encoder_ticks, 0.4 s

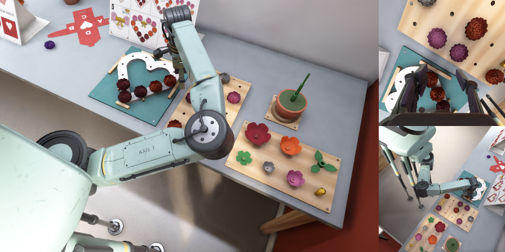R joints 62 109 -82 105 -70 93 -77, 694 -51 916, 0 0 -100, -84 -54 0, 63. Torso joints 591. Base. Camera 193 -352 1590, 43 23 -87, 46 -89 -1
2751,3289,1120,3243,1256,3102,1169,63,591,0,0,2048

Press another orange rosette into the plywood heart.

2884,3300,1102,3229,1265,3089,1335,63,590,0,0,2048
